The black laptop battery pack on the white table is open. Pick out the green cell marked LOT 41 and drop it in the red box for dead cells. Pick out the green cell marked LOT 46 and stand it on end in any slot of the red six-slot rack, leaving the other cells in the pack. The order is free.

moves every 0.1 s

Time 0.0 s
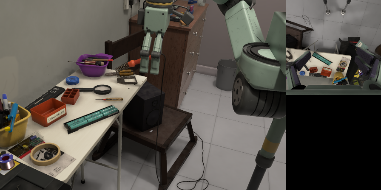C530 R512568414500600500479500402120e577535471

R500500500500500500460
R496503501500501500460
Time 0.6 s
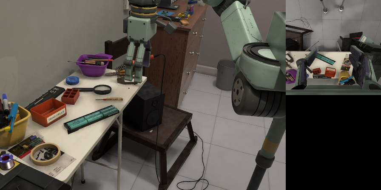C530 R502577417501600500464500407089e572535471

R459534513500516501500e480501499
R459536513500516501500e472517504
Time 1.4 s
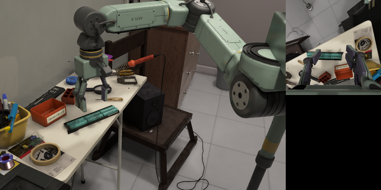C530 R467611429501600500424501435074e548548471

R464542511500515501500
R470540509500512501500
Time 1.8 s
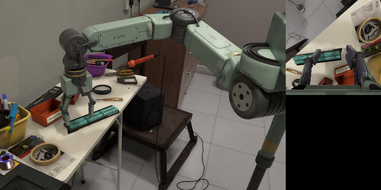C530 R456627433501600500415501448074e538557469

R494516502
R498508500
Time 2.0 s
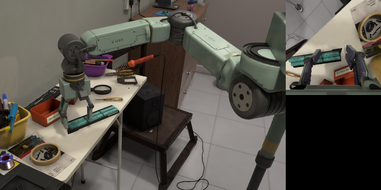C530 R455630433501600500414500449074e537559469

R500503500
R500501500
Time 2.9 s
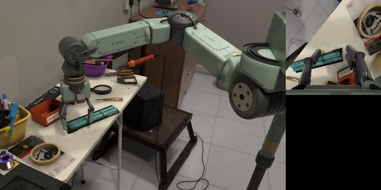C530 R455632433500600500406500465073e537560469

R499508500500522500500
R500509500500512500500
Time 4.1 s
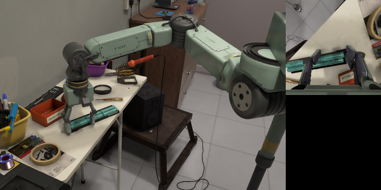C530 R456637437500600500415500448073e539562471

R500500503500482500483
R500500502500490500500
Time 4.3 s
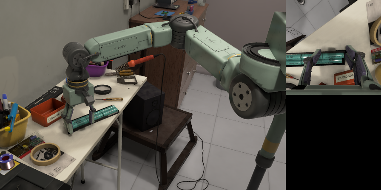C530 R456637437500600500423500436072e539563471

hold
hold
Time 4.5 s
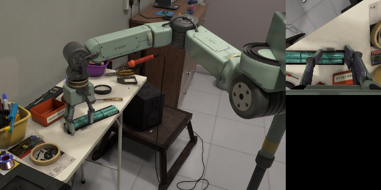C530 R456637437500600500425500434065e539563471

hold
hold
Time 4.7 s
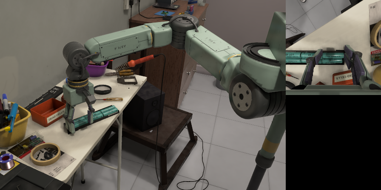C530 R456637437500600500425500434064e539563471

hold
R500500500500500500490
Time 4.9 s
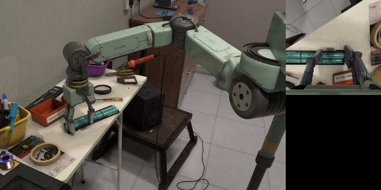C530 R456637437500600500425500434064e539563471

hold
hold
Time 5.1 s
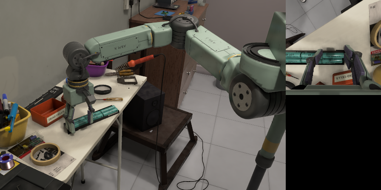C530 R456637437500600500425500434064e539563471

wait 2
R500497500
R500493500
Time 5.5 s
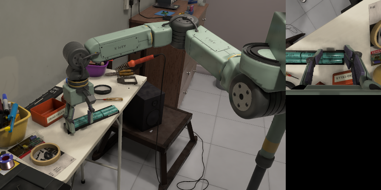C530 R456637437500600500425500434064e539562471

R500487500
R499482501500501500500
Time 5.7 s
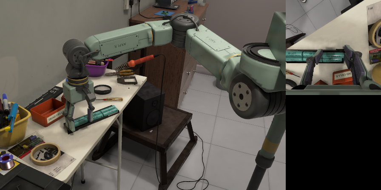C530 R456634438500600500425500434064e539561471

R495481502500504500500
R489483505500507500500
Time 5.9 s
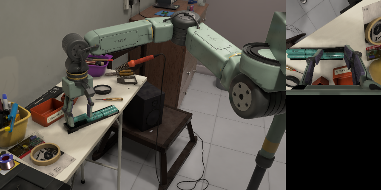C530 R456631438500600500424500435064e539559470

R481483509500513500500
R474481512500519500500
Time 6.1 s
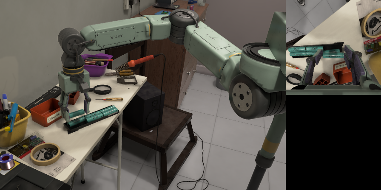C530 R451626440500600500417500444064e537557469

R475484511500525500500
R480491509500528500500
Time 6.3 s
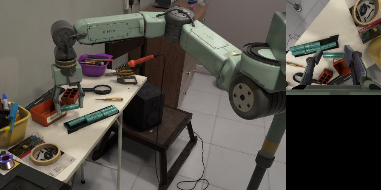C530 R446622442500600500408500460064e533556466

R485495508500531501500
R487498506500534501500
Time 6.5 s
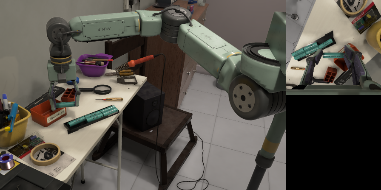C530 R442621444500600500402500482064e530555465

R488499505500535500500
R489500505500534500500
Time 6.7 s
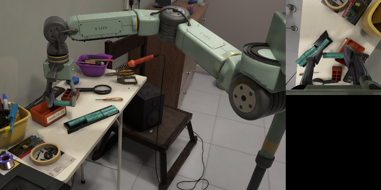C530 R440621445500600500400500509064e528555463

R489500506500534500500
R488500506500535500500
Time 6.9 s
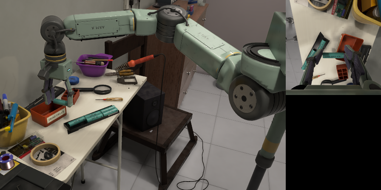C530 R437621447500600500406500534064e526555462

R488500506500535500500
R488500505501534500500
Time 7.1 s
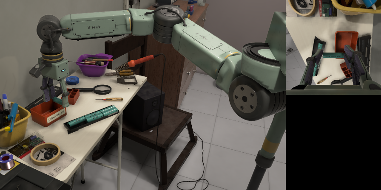C530 R434621448500600500419500558064e524554460

R488499505501534500500
R488500505500534500500
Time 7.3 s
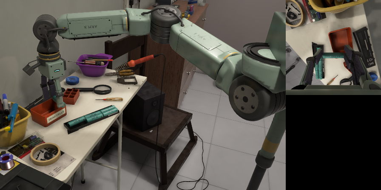C530 R432621449500600500437500578064e521554458

R488500506500534500500
R488500506500535500500
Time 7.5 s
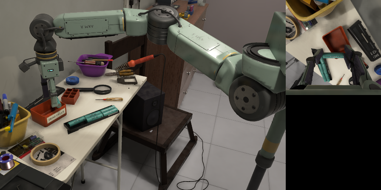C530 R429621450501600500459500591064e519554457

R488500505500535500500
R489501505500534501500
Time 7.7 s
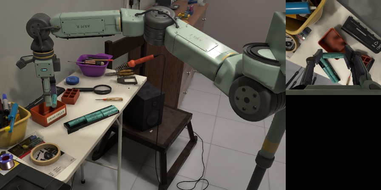C530 R427621452501600500484500599064e517555455

R489502505500532500500
R491503505500527500500
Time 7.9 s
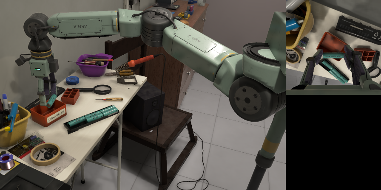C530 R424621453500600500509500600064e514555453

R494503502501518500500
R497503502501509500500
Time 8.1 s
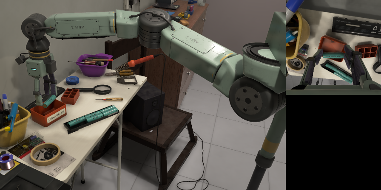C530 R423622454500600500524500597064e513556451

R499502501500503500500
hold
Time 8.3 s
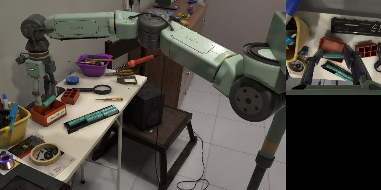C530 R422623454500600500527500596064e512556451

hold
hold
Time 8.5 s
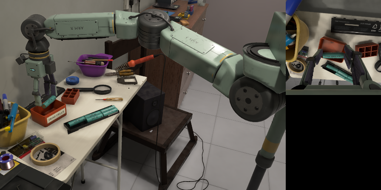C530 R423623454500600500527500596064e513556451

R500505500
R500510500
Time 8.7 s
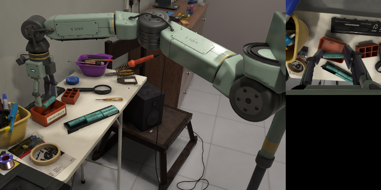C530 R423624454500600500527500596064e513557451

R500511500
R500508500500500500510
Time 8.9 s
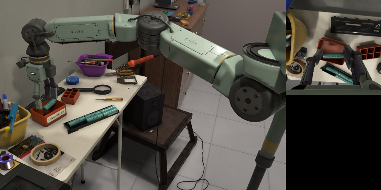C530 R422626454500600500527500596064e512558451

R500504499500500500506
hold
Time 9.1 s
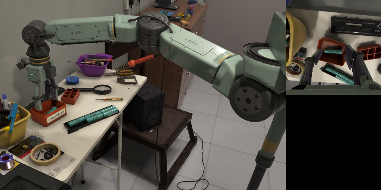C530 R422627454500600500527500596070e512558451

hold
hold
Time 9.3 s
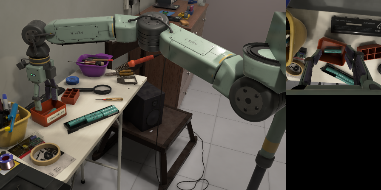C530 R422627454500600500527500596070e512558451

hold
hold
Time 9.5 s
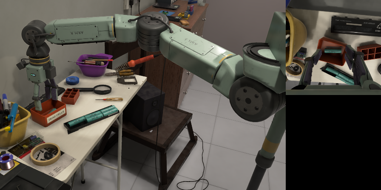C530 R422627454500600500527500596070e512558451

R503496501500502500460
R507492503499506500460
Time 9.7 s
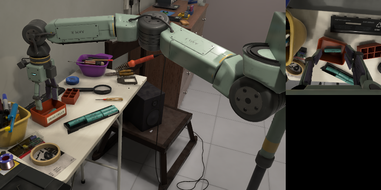C530 R423626454500600500529500596066e513558452

R518491506497517501460
R530492509496528501461
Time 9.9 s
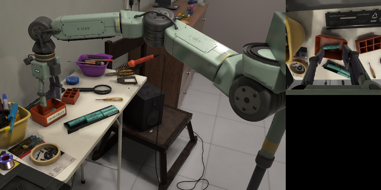C530 R426624455500600498538502592054e517556455

R540495512495536501500
R546498514494541501500
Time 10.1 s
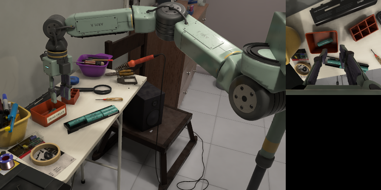C530 R437623458497600495567506574032e526552461

R550500515493545502500
R550500515493546503500
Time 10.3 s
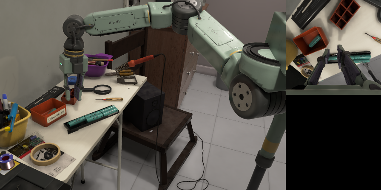C530 R448623461492599492588511546023e539549468

R548501515494545504500e562487519
R548502515496545504500e563492515
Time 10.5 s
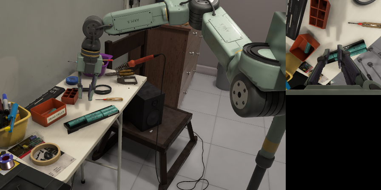C530 R456624463487599492597515522023e553545472

R548502515497544505500e564497511
R549502516497545506500e565505508
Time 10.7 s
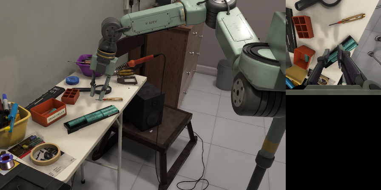C530 R470624467479598497596520481023e567544474

R548502516498544506500e561505503
R546504515499543505500e555505499
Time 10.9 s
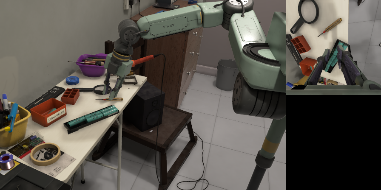C530 R480624471474596504583525450023e581545475

R535508511500533504500e538502497
R525513509500524503500
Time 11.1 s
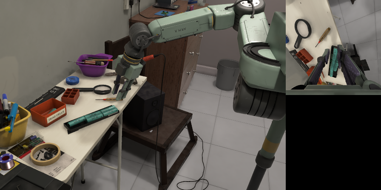C530 R487627473472596510569527433023e591546474

R513512505500513501500
R506509502500505500500
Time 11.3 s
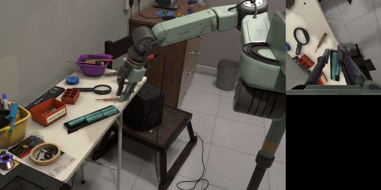C530 R490629474472595512563528428023e593546473

R501505500
R500503500
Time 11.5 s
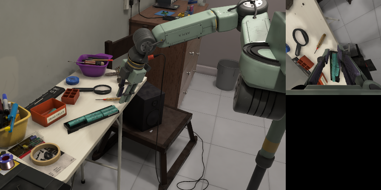C530 R490630474472595513563528427023e593546474

hold
hold
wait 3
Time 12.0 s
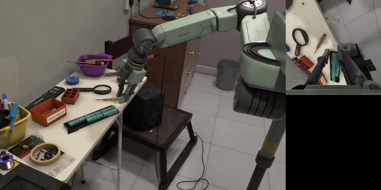C530 R490630474473595512563528427023e593546474

R499506501
R498511502
